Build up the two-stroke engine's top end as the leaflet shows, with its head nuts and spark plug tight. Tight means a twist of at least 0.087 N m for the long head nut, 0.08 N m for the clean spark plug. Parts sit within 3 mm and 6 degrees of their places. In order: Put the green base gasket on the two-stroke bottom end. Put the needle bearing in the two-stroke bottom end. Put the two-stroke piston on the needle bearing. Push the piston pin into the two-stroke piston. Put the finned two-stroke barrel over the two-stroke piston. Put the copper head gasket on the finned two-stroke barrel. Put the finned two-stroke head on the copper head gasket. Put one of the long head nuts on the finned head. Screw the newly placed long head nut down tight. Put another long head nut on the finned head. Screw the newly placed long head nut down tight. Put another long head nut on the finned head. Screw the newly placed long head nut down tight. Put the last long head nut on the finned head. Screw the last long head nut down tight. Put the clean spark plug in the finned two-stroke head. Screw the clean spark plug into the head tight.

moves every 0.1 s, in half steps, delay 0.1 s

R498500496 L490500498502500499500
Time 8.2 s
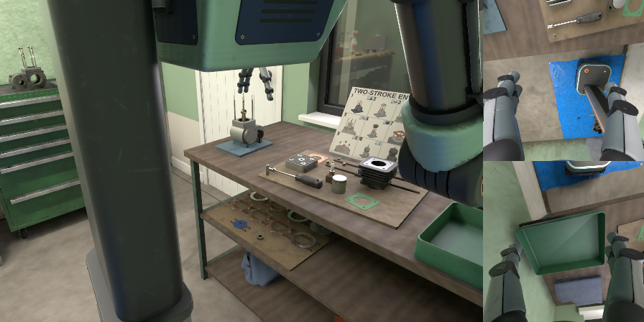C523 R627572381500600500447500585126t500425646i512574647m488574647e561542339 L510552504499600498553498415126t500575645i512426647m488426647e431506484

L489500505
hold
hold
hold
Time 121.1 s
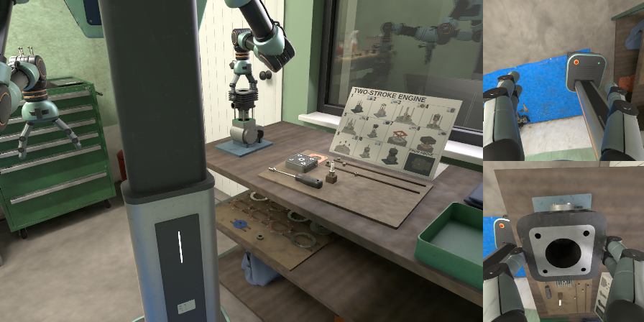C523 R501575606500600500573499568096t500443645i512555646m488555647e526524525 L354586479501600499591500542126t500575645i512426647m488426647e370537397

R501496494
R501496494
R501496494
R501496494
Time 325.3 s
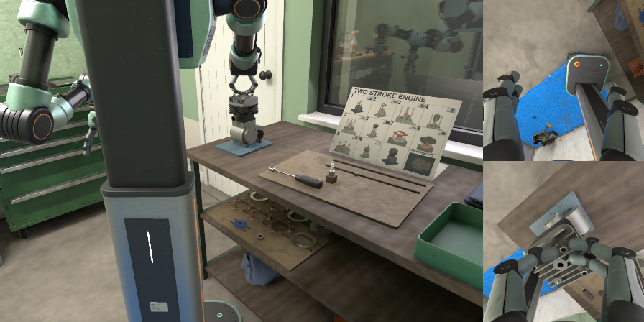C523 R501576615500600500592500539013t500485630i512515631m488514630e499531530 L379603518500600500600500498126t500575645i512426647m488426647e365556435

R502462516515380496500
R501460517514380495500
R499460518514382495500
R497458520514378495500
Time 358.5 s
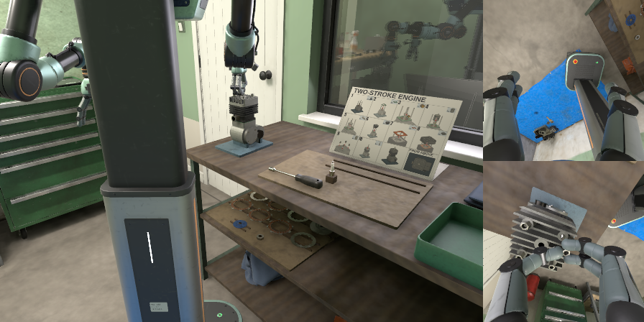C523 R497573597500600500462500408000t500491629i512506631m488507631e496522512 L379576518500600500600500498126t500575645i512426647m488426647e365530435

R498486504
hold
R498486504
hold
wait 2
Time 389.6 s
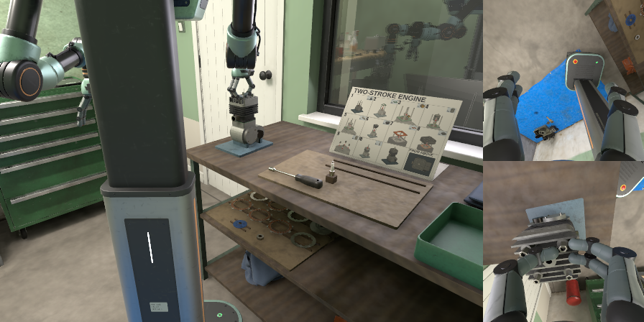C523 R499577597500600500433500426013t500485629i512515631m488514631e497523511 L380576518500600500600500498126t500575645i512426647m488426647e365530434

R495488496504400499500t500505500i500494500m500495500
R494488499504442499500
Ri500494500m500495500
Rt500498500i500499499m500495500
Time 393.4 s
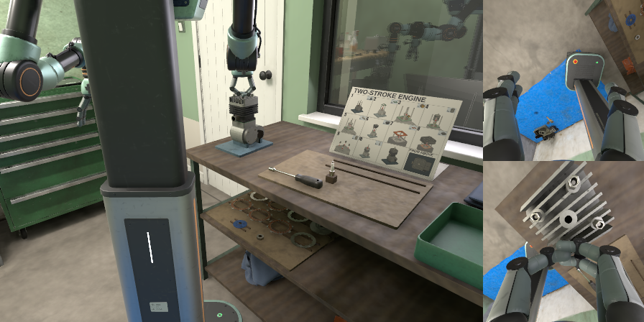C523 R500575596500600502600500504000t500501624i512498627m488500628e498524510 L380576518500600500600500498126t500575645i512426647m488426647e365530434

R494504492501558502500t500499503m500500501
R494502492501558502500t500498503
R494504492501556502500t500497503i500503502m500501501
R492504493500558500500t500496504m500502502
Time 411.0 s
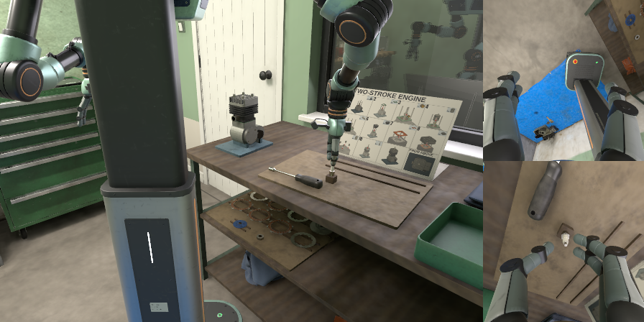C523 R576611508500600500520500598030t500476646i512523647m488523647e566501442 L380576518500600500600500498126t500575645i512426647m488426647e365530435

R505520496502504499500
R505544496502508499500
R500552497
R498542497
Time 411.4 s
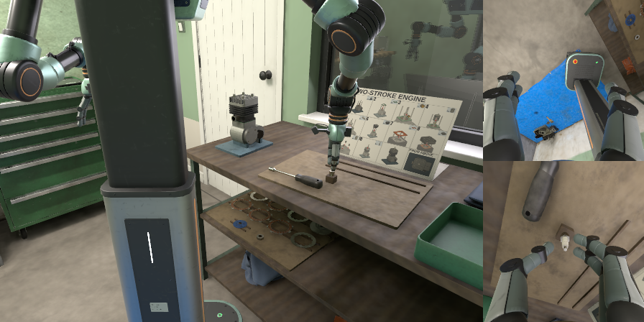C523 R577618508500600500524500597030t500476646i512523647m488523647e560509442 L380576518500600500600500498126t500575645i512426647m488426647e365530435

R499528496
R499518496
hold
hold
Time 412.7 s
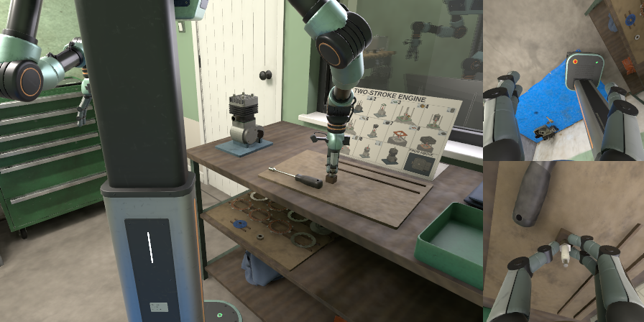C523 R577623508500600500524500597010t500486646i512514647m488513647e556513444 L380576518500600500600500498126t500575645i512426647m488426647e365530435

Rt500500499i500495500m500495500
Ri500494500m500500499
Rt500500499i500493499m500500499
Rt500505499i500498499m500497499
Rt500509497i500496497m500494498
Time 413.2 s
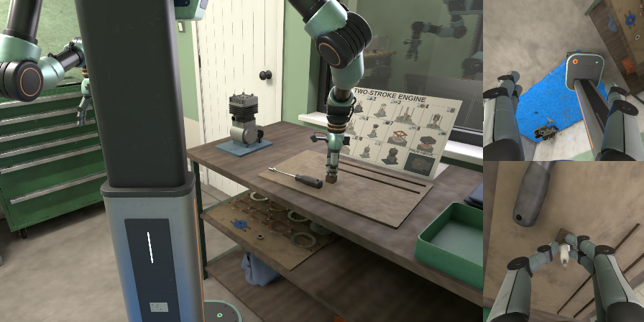C523 R577623508500600501524500597009t500485646i512510648m488512646e556513444 L380576518500600500600500498126t500575645i512426647m488426647e365530435

Rt500510497i500494497m500492498
Ri500493497m500493498
hold
hold
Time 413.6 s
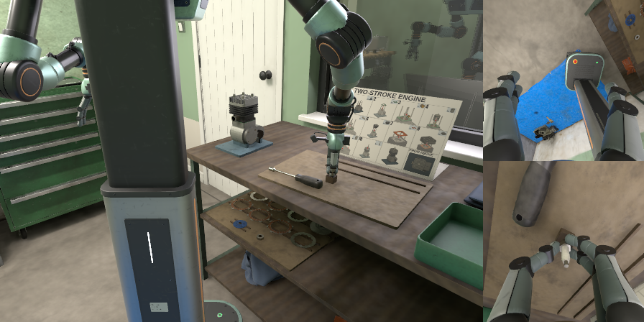C523 R577623508500600500524500597006t500488646i512511647m488510647e556513444 L380576518500600500600500498126t500575645i512426647m488426647e365530435

hold
hold
R502498496
hold
hold
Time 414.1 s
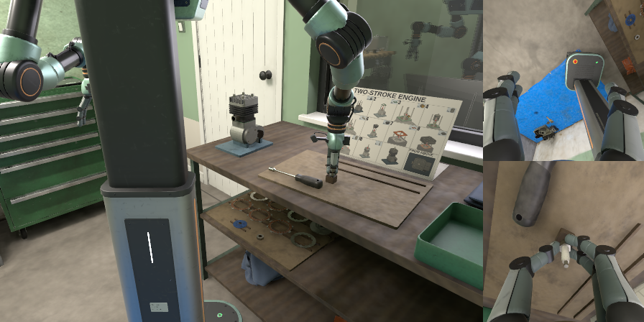C523 R577623508500600500524500597006t500488646i512510647m488510647e556513444 L380576518500600500600500498126t500575645i512426647m488426647e365530435

R502498496
hold
hold
R501490494
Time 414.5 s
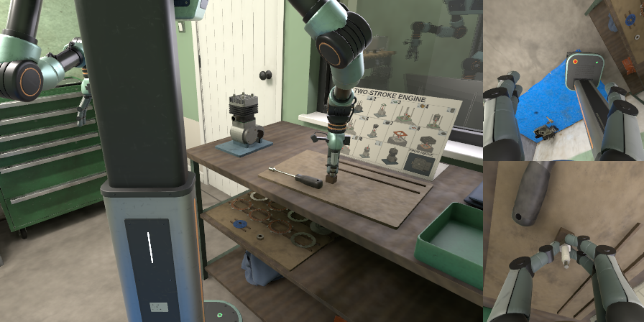C523 R577623508500600500524500597006t500488646i512510647m488510647e556513444 L380576518500600500600500498126t500575645i512426647m488426647e365530435

R501480494
R501474494m500493497
R500474497
R500474503499494498500
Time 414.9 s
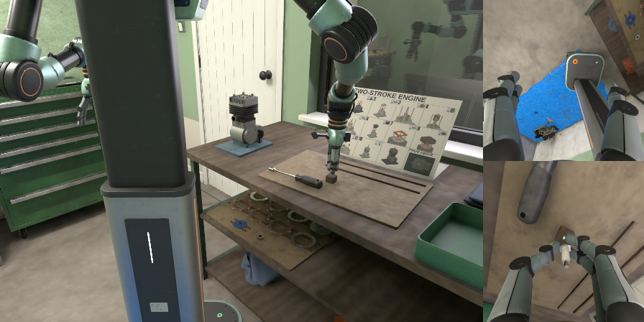C523 R577619508500600500524500597006t500488646i512510647m488510647e560509443 L380576518500600500600500498126t500575645i512426647m488426647e365530435

R498474511499486498500
R497466535502468499500
R492456562502448499500
R488448580500434497500
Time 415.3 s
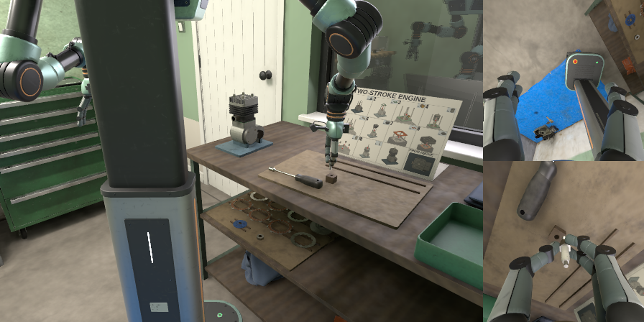C523 R576612516500600500501500600006t500488646i512510647m488510647e562508446 L380576518500600500600500498126t500575645i512426647m488426647e365530435

R488442590500426497500
R483440593499422498500
R478444590499426498500t500510496m500492497
R469444589502426499500t500511495i500492497m500491496
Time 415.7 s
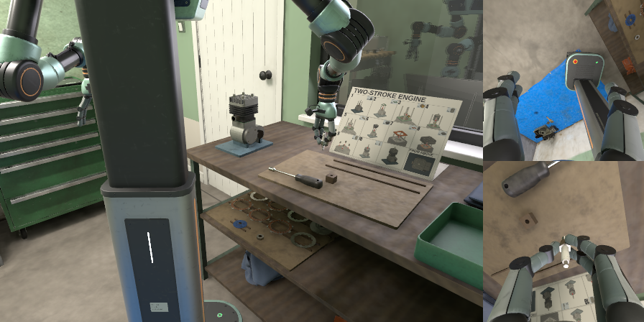C523 R572600536500600500448500586006t500488646i512510647m488510647e560513457 L380576518500600500600500498126t500575645i512426647m488426647e365530435

R464444588502426499500
R457444588502426499500t500510495i500493497
R453446586502428499500t500511495i500492497m500490496
R447448583500430497500
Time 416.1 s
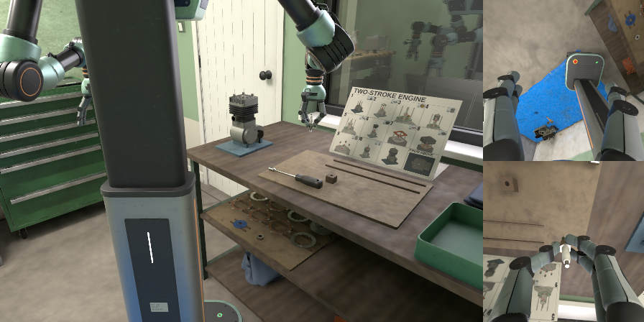C523 R563589556500600500412500547005t500488645i512510647m488510646e552520471 L380576518500600500600500498126t500575645i512426647m488426647e365530435

R443448581500430497500
R438450577500432500500
R433450574500432500500t500509496i500493497m500491496
R429452569502434499500t500510496i500492497m500490496
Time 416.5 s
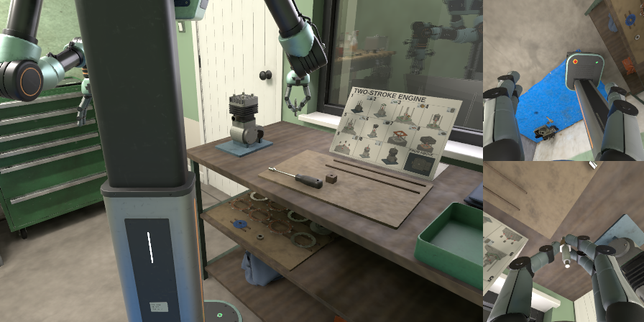C523 R550578573500600500400500498005t500488645i512510647m488510646e539525488 L380576518500600500600500498126t500575645i512426647m488426647e365530434

R425452567502432499500t500509496i500493497m500491496
R422450566502434499500t500511496i500492497m500490496
R417448566502434499500
R414448563502434499500t500509496i500493497m500492496
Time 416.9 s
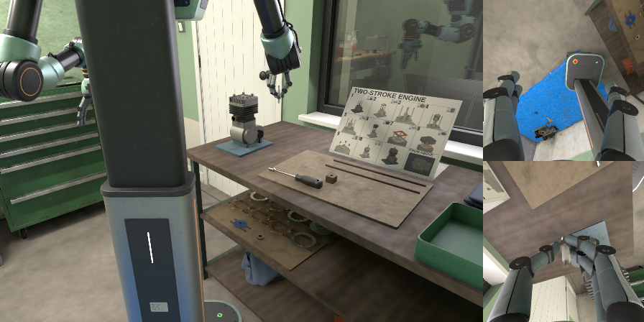C523 R534568588500600500413500452005t500488645i512510647m488510646e525524504 L380576518500600500600500498126t500575645i512426647m488426647e365530434

R409446562503434498500t500507497i500495498m500493497
R405450557504438499500
R403454554506442498500
R401464548506450498500
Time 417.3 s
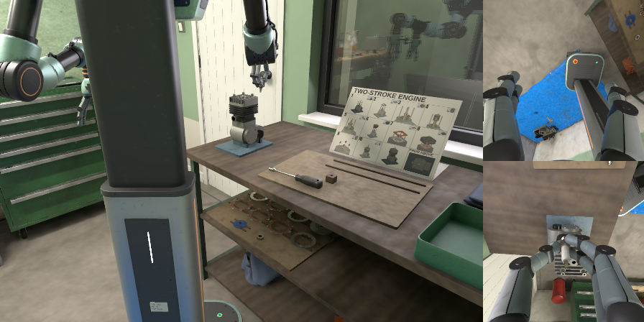C523 R515560600500600500443500418006t500488646i512511647m488510646e508519517 L380576518500600500600500498126t500575645i512426647m488426647e365530434

R403476544507460500500
R418492537509470498500
R442504529510478500500
R472506519510488500500
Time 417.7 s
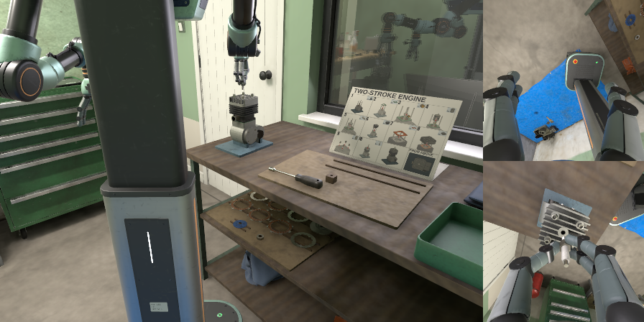C523 R498562607501600500464500407006t500488646i512511647m488510646e497514522 L380576518500600500600500498126t500575645i512426647m488426647e366530434

R491498512t500509496i500494498m500492497
R500486510t500508496i500495498m500493497
Rt500508497
R498470511
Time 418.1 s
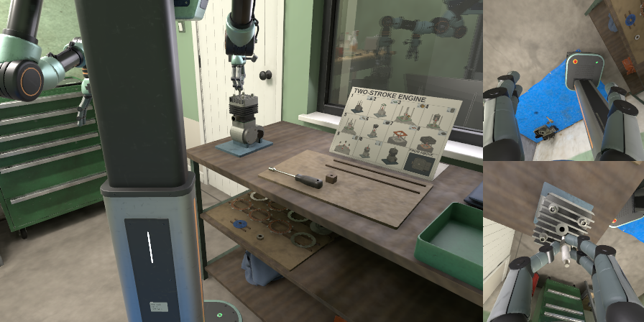C523 R497566607500600499465499406006t500488645i512511647m488510646e496514522 L380576518500600500600500498126t500575645i512426647m488426647e366530434

hold
hold
R498466514
hold
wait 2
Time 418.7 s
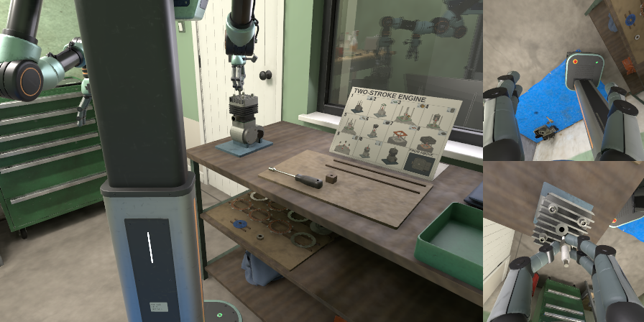C523 R497566607500600499465499406006t500488646i512511647m488510646e496514522 L380576518500600500600500498126t500575645i512426647m488426647e366530434

R497466512
hold
R496462515
R495460516
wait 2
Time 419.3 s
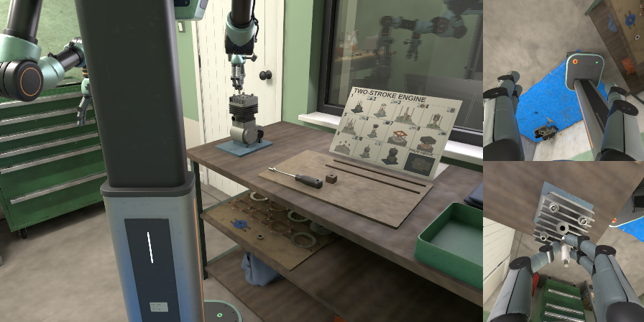C523 R496565608500600499465499406006t500488646i512511647m488510646e496513523 L380576518500600500600500498126t500575645i512426647m488426647e366530434

hold
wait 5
R512470509514500499500
R522474506516500501500
R522478506
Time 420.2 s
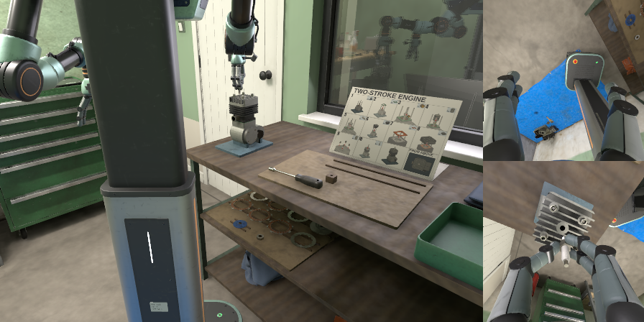C523 R498565607501600500465500406006t500488646i512511647m488510646e498515521 L380576518500600500600500498126t500575645i512426647m488426647e366530434

R512478509
R504476512
hold
hold
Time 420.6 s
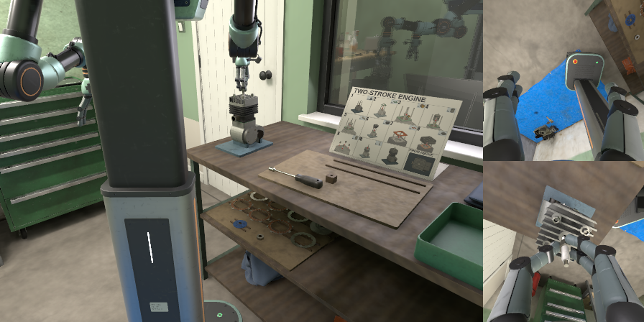C523 R501567607500600501465500406006t500488646i512511647m488510646e499515521 L380576518500600500600500498126t500575645i512426647m488426647e365530434

hold
hold
hold
R498470511
R497472510
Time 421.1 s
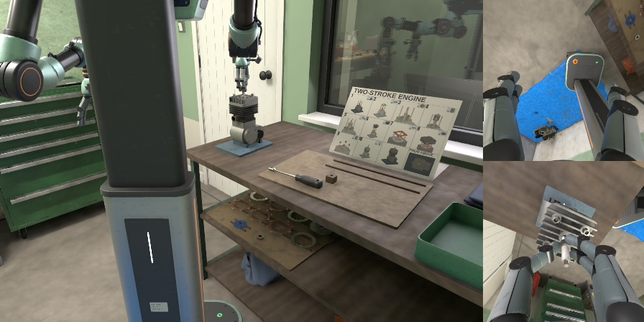C523 R501567607500600501465500406006t500488646i512511647m488510646e499515521 L380576518500600500600500498126t500575645i512426647m488426647e366530434

hold
R498470511
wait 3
R497470512
R497472512
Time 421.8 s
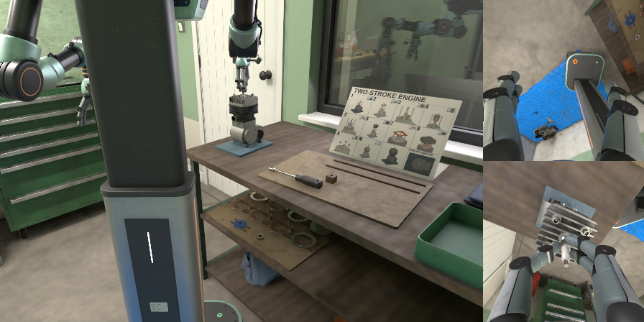C523 R501567607500600501465500406006t500488646i512511647m488510646e499515521 L380576518500600500600500498126t500575645i512426647m488426647e365530434

R497474512
R498474511
R498472511
R497474512
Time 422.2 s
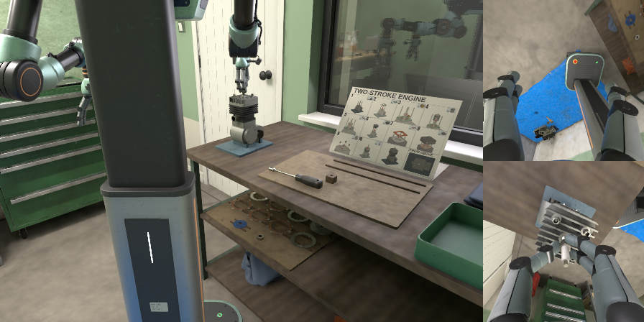C523 R501568607500600500465500406006t500488646i512511647m488510646e499515521 L380576518500600500600500498126t500575645i512426647m488426647e365530434

R497474512
R498474514
R498474514
R498474514514500499500
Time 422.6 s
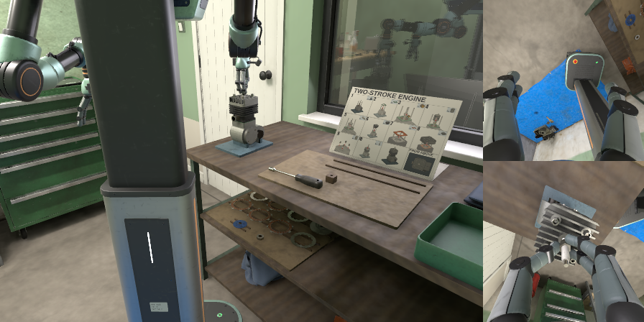C523 R501570607500600500465500406006t500488646i512511647m488510646e499515521 L380576518500600500600500498126t500575645i512426647m488426647e366530434

R496474515
R496474515
R499474516t500509496m500492496
R499472516
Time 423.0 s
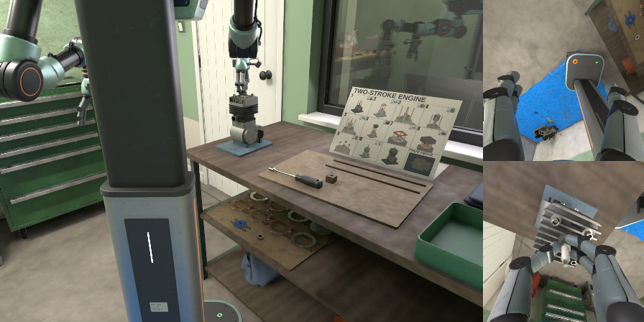C523 R501571607500600501465501406006t500488645i512511647m488510646e499516520 L380576518500600500600500498126t500575645i512426647m488426647e366530434

hold
R498468514t500509496i500494498m500491496 L492504496
hold
hold
hold
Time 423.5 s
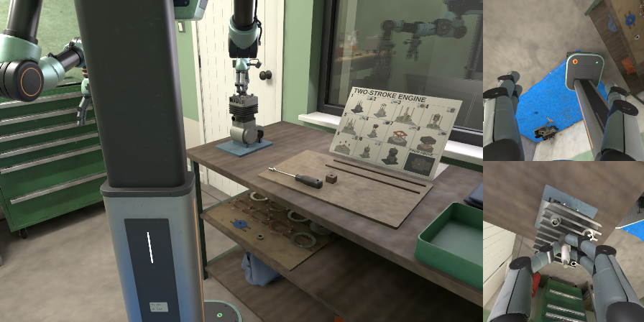C523 R501571607500600501465501406005t500488645i512511647m488510646e499516520 L380576518500600500600500498126t500575645i512426647m488426647e366530434

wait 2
R499468516511546502500t500508497i500495499m500492497
R501468514512594503500
R501468514512616503500t500509496i500494498m500491496
R500468513512618503500t500510495i500493497m500490496
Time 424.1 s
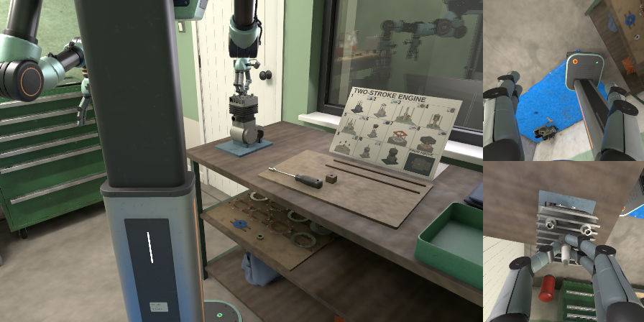C523 R501571607500600501430501429005t500488645i512511647m488510646e499516520 L380576518500600500600500498126t500575645i512426647m488426647e366530434

R500468513511620504500t500511495m500489496
R500470513511618504500
R498470511511618504500
R497470512512620503500
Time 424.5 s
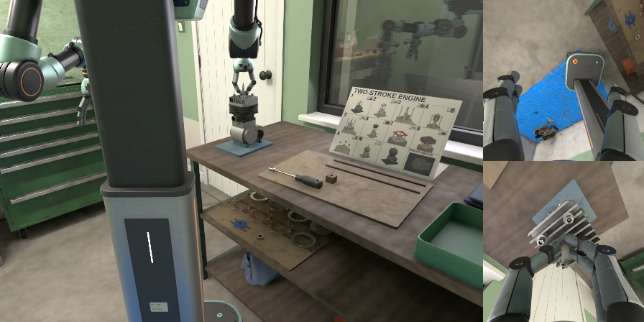C523 R501572606500600501400500508005t500488645i512511647m488509646e499516520 L380576518500600500600500498126t500575645i512426647m488426647e366530434

R497470512512616503500
R497470512511616504500
R497472512511620504500
R495472514510620503500
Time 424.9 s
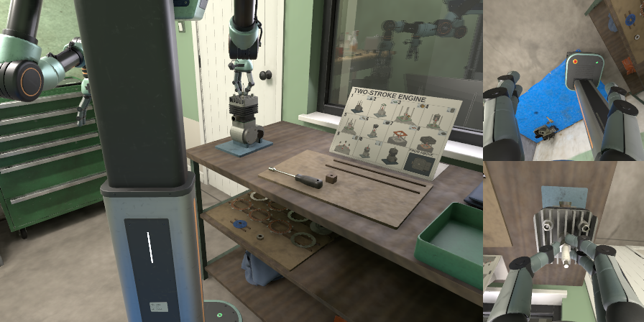C523 R501572606499600501440499580005t500488645i512510647m488509646e499517519 L380576518500600500600500498126t500575645i512426647m488426647e366530434

R495472514510620503500
R496472515511618504500
R496472515512620503500
R496470515512620503500
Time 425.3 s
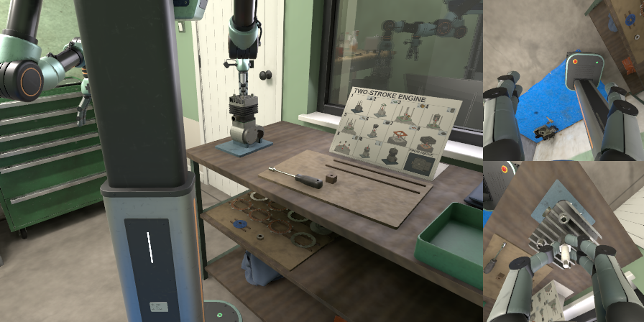C523 R501572606500600501523499597005t500488645i512510646m488509646e499517520 L380576518500600500600500498126t500575645i512426647m488426647e366530434

R496470515511616504500
R498472517511616504500
R498472517510618503500
R498470517511620502500
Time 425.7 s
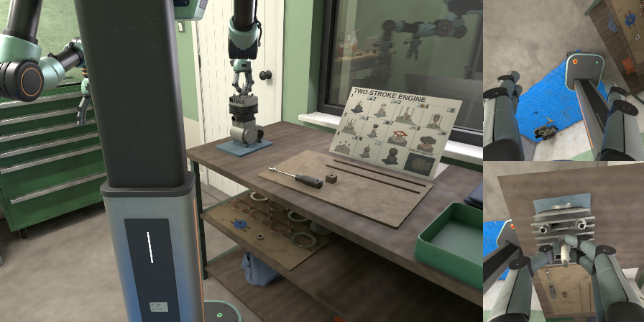C523 R500572606500600501589500546005t500488645i512510646m488509646e499516520 L380576518500600500600500498126t500575645i512426647m488426647e366530434

R499470518512618503500
R499470518512616503500
R501470517511618504500 L492504496
R501470517512620503500
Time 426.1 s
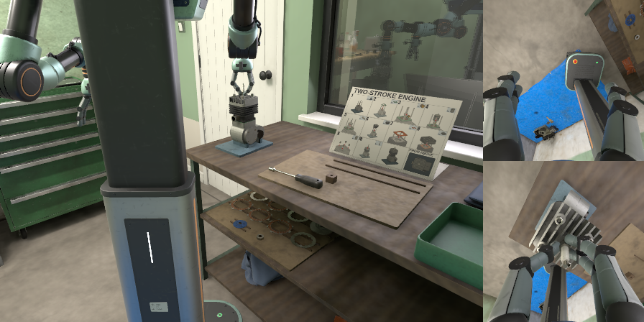C523 R500572606500600501593500463005t500488645i512510646m488509646e499516520 L380576518500600500600500498126t500575645i512426647m488426647e366530434

R501470517512616503500
R501470517512610503500t500509496i500496499m500493497
R501468517512576503500t500503499i500499500m500497499
R501468517513536500500t500499500i500501500m500501500
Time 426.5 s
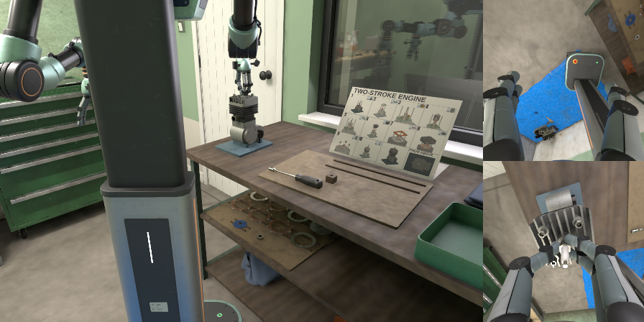C523 R500572607500600501537501407005t500488645i512510647m488509646e499516520 L380576518500600500600500498126t500575645i512426647m488426647e366530434

R499468516513512500500t500498500i500502500m500502500
Rt500496500i500503500m500503500 L490504497
R499468516512500499500t500496500i500504500m500504500
Ri500504500
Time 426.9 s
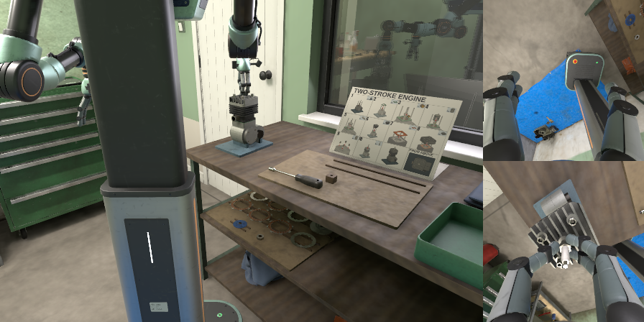C523 R501572607500600501528501404011t500485645i512513647m488512646e499516520 L380576518500600500600500498126t500575645i512426647m488426647e366530434

Rt500499500i500503500
Rm500502500
R498466514
R498468514
R498468514
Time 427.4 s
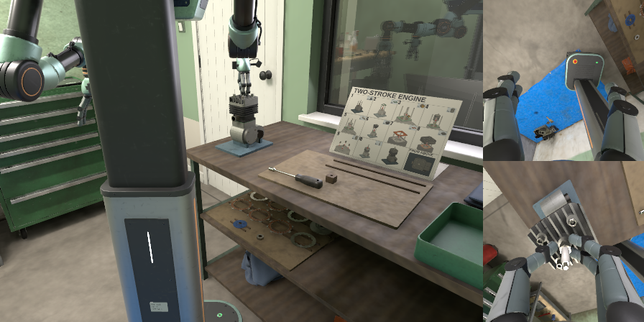C523 R501572607500600501528501404016t500483645i512516647m488515646e499516520 L380576518500600500600500498126t500575645i512426647m488426647e366530434

Ri500501500
Rt500499500m500501500
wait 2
R498464514512452499500
R495464514512404496500
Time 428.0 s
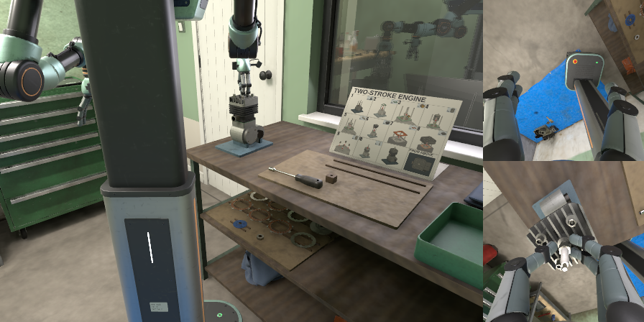C523 R501573607500600501531501405018t500482645i512517647m488517646e499516520 L380576518500600500600500498126t500575645i512426647m488426647e366530434

R495464514512380496500
R494466512512382496500
R497468512512378496500
R497468512512378496500
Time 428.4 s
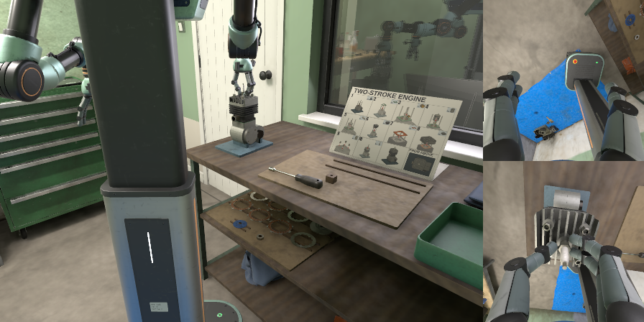C523 R500572606500600501586500450018t500482645i512517647m488517646e499516520 L380576518500600500600500498126t500575645i512426647m488426647e366530434

R498468511512380496500
R498468511512378496500
R498468511512378496500
R498466511512382496500
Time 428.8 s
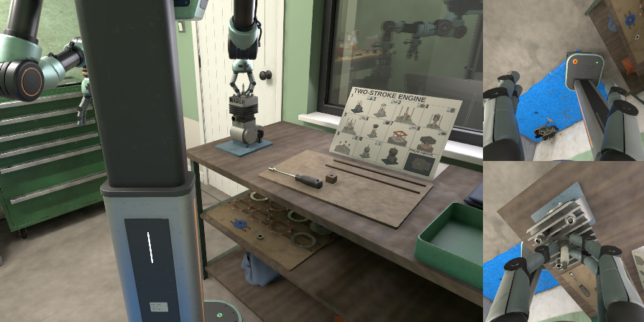C523 R500572606500600501589500545018t500482645i512517647m488517646e499517519 L380576518500600500600500498126t500575645i512426647m488426647e366530434

R500466513511380494500
R500468513511378494500
R500468513512380496500
R500468513512380496500
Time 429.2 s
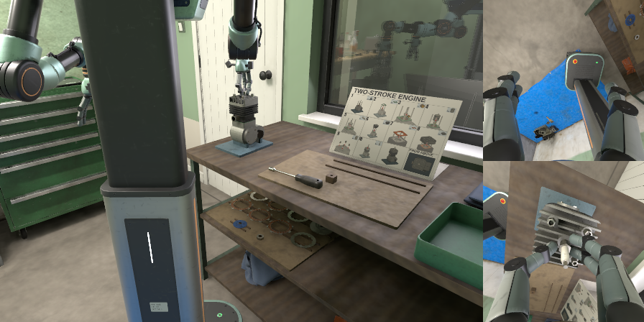C523 R501572605500600501522499597018t500482645i512517647m488517646e499517519 L380576518500600500600500498126t500575645i512426647m488426647e366530434

R500468513512382496500
R498468514511378494500
R499468516511380494500
R498466517511380494500
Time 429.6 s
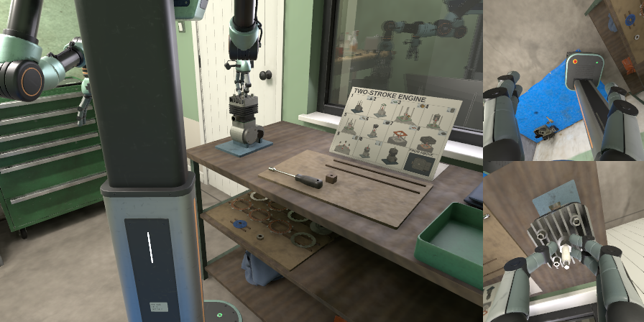C523 R501572606500600501441499580018t500482645i512517647m488517646e499517519 L380576518500600500600500498126t500575645i512426647m488426647e366530434

R499466516512378496500
R498466514512380496500
R498468514511380494500
R496468515511380494500
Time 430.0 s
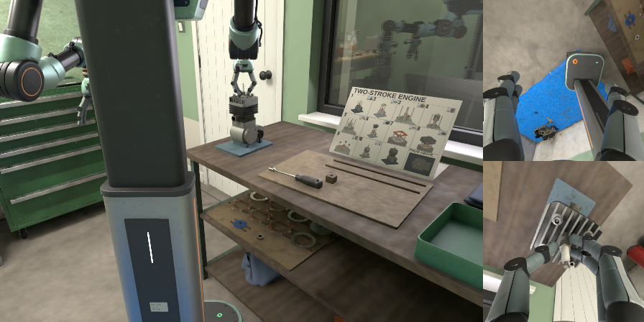C523 R501572606500600501400500506018t500482645i512517647m488517646e499517520 L380576518500600500600500498126t500575645i512426647m488426647e366530434

R496466518512378496500
R498466517512380496500
R496466515512380496500
R495466514512388496500t500504500i500496500m500497500
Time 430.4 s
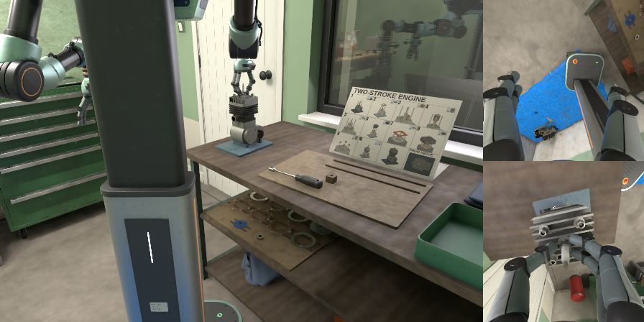C523 R501572606500600501432500427018t500482645i512517647m488517646e499516520 L380576518500600500600500498126t500575645i512426647m488426647e366530434

R496466515512424496500t500505500i500495500m500496500
R496466515513464498500t500505500i500495500
Rt500505500i500495500m500496500
Rt500499500i500495500m500501500
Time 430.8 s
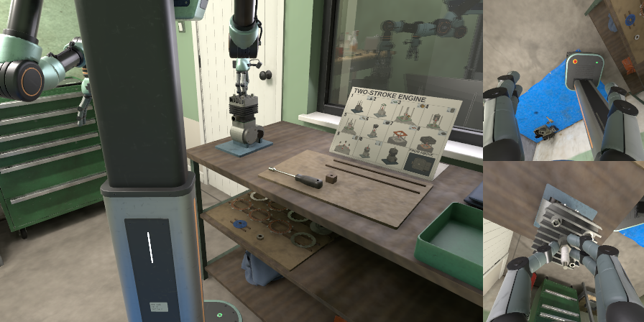C523 R501572607500600501472501404011t500486646i512513647m488514646e499516520 L380576518500600500600500498126t500575645i512426647m488426647e366530434

R498466514512498499500t500506497i500495498m500496498
Rt500518491i500487494m500487495
Rt500528484i500480489m500480491
Rt500522488i500484492m500484493
